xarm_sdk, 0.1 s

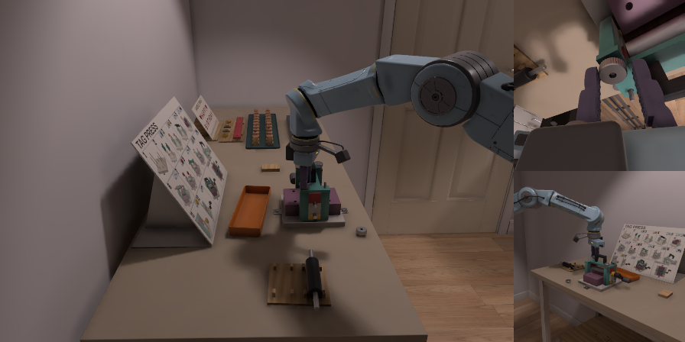R 749 49 125, -1 1 -100, 58 -81 -2, 30. Base. Camera 127 605 529, 76 -51 -41, -57 -82 -3
arm.set_servo_cartesian([749.5, 49.0, 125.2, -179.0, -0.1, 35.5])
arm.set_gripper_position(356)
base.move(0.0, 0.0, 0.0)

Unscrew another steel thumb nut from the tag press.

arm.set_servo_cartesian([756.1, 51.5, 124.2, -179.1, 0.4, 8.5])
base.move(0.0, 0.1, 0.0)
